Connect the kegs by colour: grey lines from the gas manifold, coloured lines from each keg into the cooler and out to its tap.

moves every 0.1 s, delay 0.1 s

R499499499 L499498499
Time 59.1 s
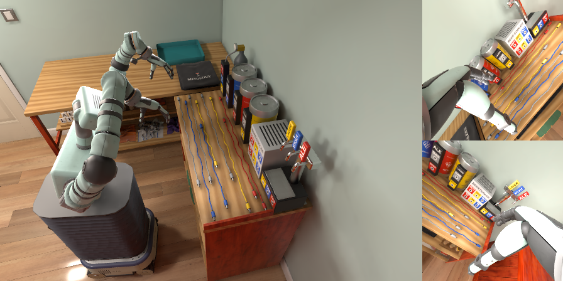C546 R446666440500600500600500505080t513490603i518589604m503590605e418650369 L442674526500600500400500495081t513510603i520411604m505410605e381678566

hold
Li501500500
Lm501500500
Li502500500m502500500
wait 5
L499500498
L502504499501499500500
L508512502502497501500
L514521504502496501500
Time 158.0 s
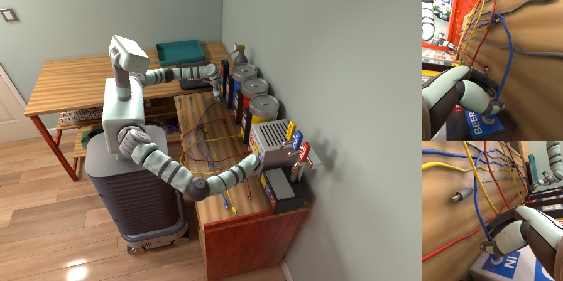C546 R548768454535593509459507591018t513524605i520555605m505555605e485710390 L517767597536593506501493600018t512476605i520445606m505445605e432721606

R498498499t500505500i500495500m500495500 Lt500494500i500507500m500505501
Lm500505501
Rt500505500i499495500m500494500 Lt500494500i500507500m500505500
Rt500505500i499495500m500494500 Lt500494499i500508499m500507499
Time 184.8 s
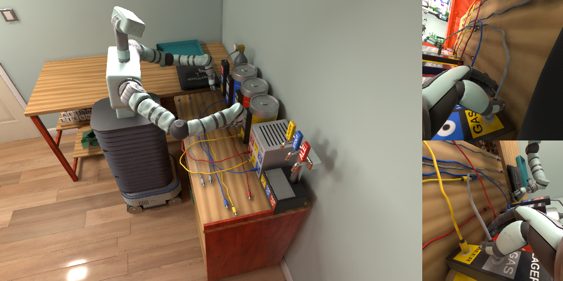C546 R534744515535593510457506590019t513524604i518556606m506554605e465701462 L509768631536593506501493600017t514475604i520445605m506446605e427730671

Ri502493499m500495500 L499499499m500504500
Rt500504500i501494500m500494500 Lt499496500i500506500m500505500
R498498501t500504500i500495500m500494500 Lt500496500i500506500m500505500
Rt500504500i500494500m500494500 Lt500496500i500506500m500505500
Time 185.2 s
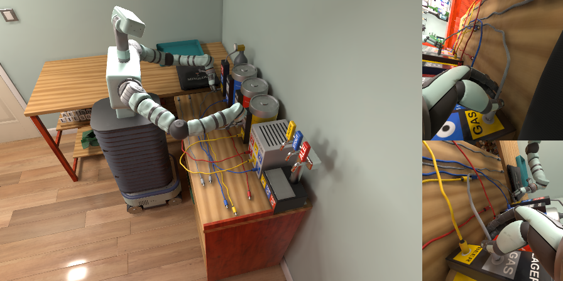C546 R534744515535593510457506590008t513528604i520549606m506548606e465701462 L510768631536593506501493600007t513470604i521451606m506451605e427730671

Rt500504500i500493499m500494499 L498498500t500496500i499507499m500505500
Rt500504500i500493499m500499499 Lt500501500i499508499
Rt500502500i499493499 Li499509498m500500499
Ri499495499m499498499
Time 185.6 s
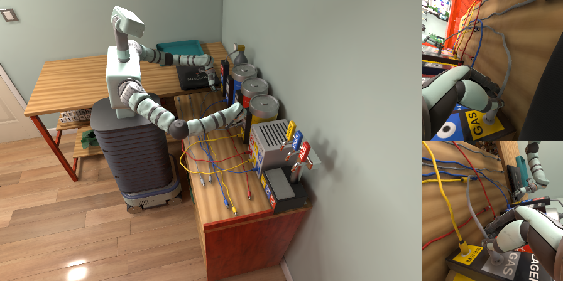C546 R534744515535593510457506590004t513529605i522546606m506546606e464700462 L509768631536593506501493600005t512473605i521455606m506455606e427730671

Rt501512496i497493497m499493497 Lt501486496i497506497m499505497
R501498501t502522491i496488495m499488495 L501499501t502478493i496508496m499509496
R504497501t504531484i495484492m498484491 L504498502t503476491i496510495m499510496
R506497502t505535481i494482491m497482490 L508497503t503475489i496512495m499511495
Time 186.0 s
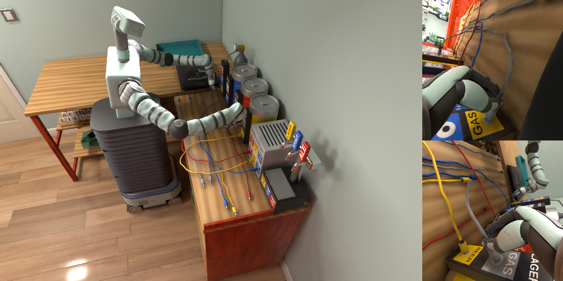C546 R534744515535593510457506590002t513530605i521545606m507544605e465701463 L509767631536593506501493600001t513469605i520456605m505455605e427730671

R508498503m496483490 L512498504t503473487i496514494m499513494
R509499503 L514499504t503471485i496516492m498514492
R509499504m497482489 L512499503t503469483i497518491m499517490
R508499504i494482491 L509499503t503468482
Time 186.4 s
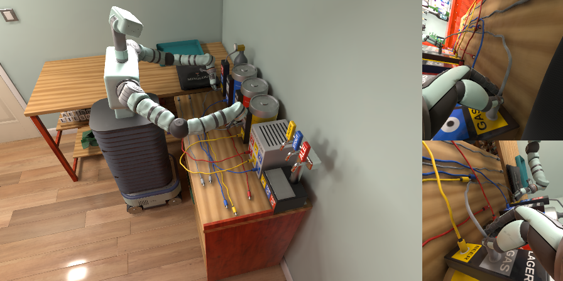C546 R535743515535593510457506590001t514531605i521544606m506545606e467701465 L512767631536593506501493600000t516467604i520456606m506455605e430729669

R508499502499500500500 L508498504
R506499500 L508498505
R507500499m497481489 L509499505
Rt504534481 L509500505
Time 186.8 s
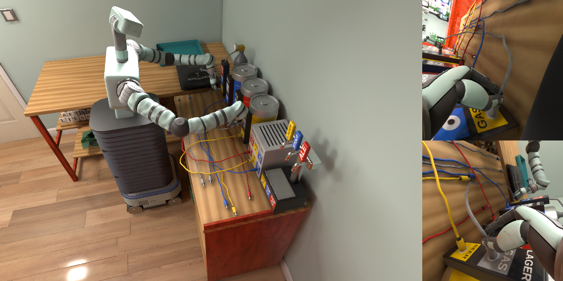C546 R536743515535593509457507590001t514531605i521544606m506545606e467701466 L512766632536593506501493600000t516466604i520456606m506453606e430729669

R507502501 L509501505m498519489
Ri494481491 L510501504
R507501502 L510500503
R507500502 L508500502
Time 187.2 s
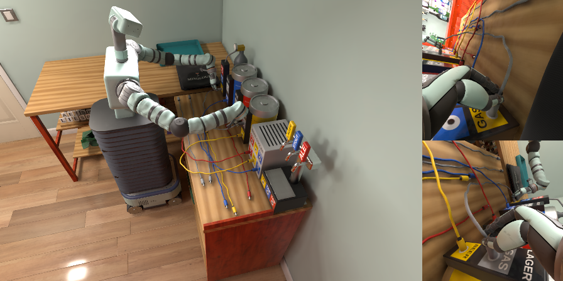C546 R536743515535593509457507590001t513531605i521544606m506545606e467701466 L512766632536593506501493600000t516466604i520456606m506453606e431729669

R505501502 L503500501
R504501501 L499500500
R503500501 L498500500
hold
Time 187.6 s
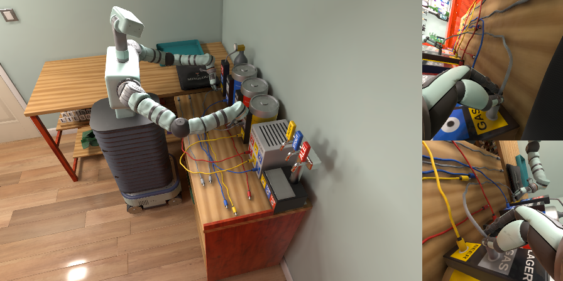C546 R536743516535593509457507590001t513531605i521544606m506545606e467700465 L511767631536593506501493600000t516466604i520456606m505455605e429729670

R503500500 L500499501
L501499501
hold
hold
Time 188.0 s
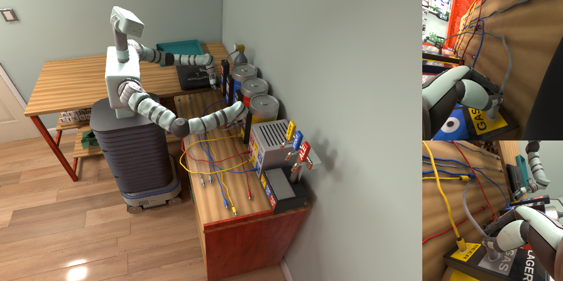C546 R536743516535593509457507590001t513531605i521544606m506545606e467700465 L511767631536593506501493600000t516466604i520456606m505455605e429729670

hold
Le502486509
Le504474516
Li495518491e505471516
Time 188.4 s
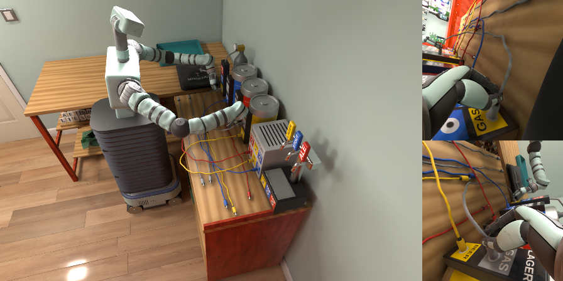C546 R536743516535593509457507590001t513531605i521544606m506545606e467700465 L511767631536593506501493600000t516464603i520457606m505456605e430724673

Le506472513
Le506472510
Le507471507
Le506478504
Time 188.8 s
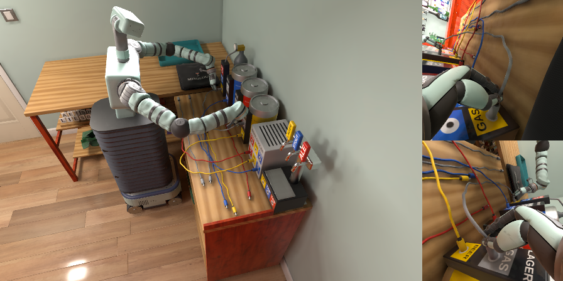C546 R536743516535593509457507590001t513531605i521544606m506545606e467700465 L511767631536593506501493600000t516464603i520457606m505456605e432711678

hold
hold
R499499500
R495499499t503527487i496487494m498486492 Lt500479489i496512494m499511493
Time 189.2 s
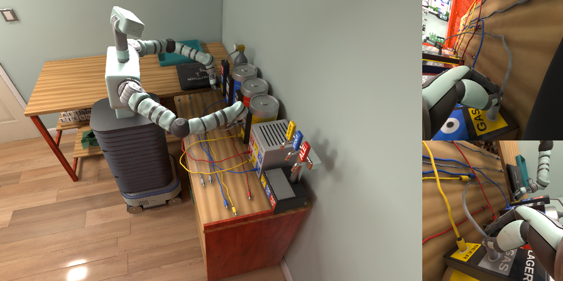C546 R536743516535593509457507590001t513531605i521544606m506545606e466700464 L511767631536593506501493600000t516464603i520457606m505456605e433709678

R496499499t501509496i498500498m499499497 L500498502t498497498i499499499m500499498
R496496499t500495499i500510499m500509499 L499496502t497511501i501489500m500490500
R491489498t499492500i500512500m500511500e497492494 L495490500t497515502i503489500m500489501
R486481497t500490501i499511500m500510501e494487490 L489483498t495516502i502490499m500490501
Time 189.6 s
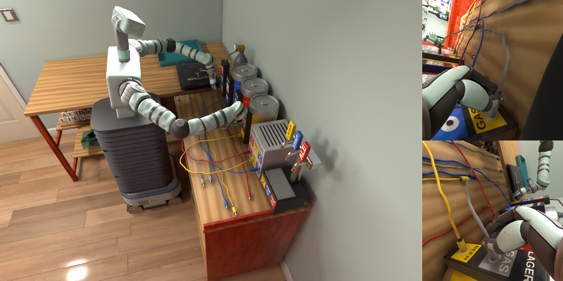C546 R534742515535593509457507590011t513528604i521552605m506552605e465699462 L511766631536593506501493600011t514471604i519448606m505448605e432708680

R483477497500501500500t500495501i499505500m500504501 L485478497500499500500t498508500m500495500
R483477499501504500500i499501500m500501500 L484478496499497500500t500502500i500499500m500499500
R485483503501510500500i500499500 L484483497499492500500t500499500m500501500
R485490508502516500500 L485488497499487500500
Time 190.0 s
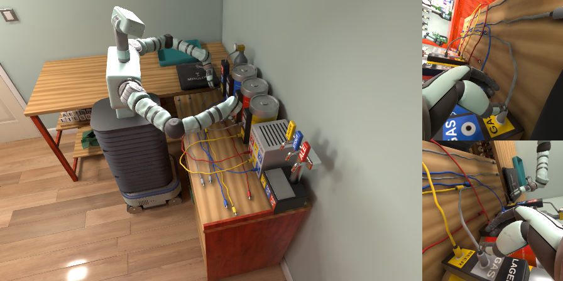C546 R527733515536593507465507593021t513522605i520556605m506556605e459693456 L504757630536593508494493600022t513478604i520443605m505444605e427702685

R482495513502521500500 L485493496498481499500t500499500i500501500
R478497517502524500500 L483497496498477499500
R474498520502525500500 L479499495498476499500
R471499522503526500500 L477499494498475499500
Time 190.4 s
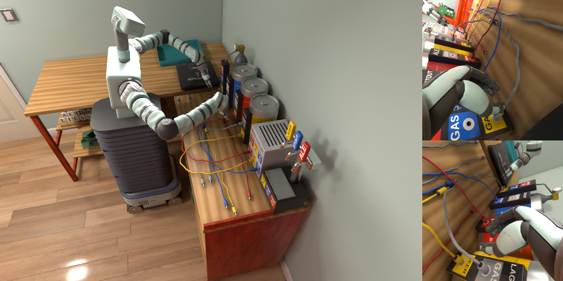C546 R519732522537593496499505600021t513522605i520556605m506556605e453687450 L497756629533593518463496593021t513478604i520444605m505444605e422697690

R469499522503526500500 L477499494498475499500
R469499522503525500500 L478499495498475499500
R470498522503526500500 L479498495498475499500
R471499523503526500500 L479498495498474499500
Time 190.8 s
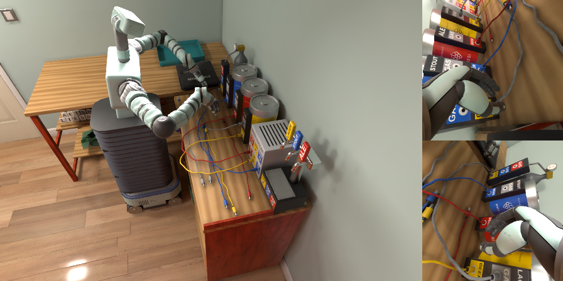C546 R505732531534593485538501593021t513523605i520556605m506556605e452684450 L487756627526593526431499572021t513477604i520444605m505444605e418701691

R474498523503526500500 L478499495498474498500
R475498523503527500500 L478499494498475498500
R475498523503527500500 L478499495498475499500
R475499522502527500500 L478499495498474499500
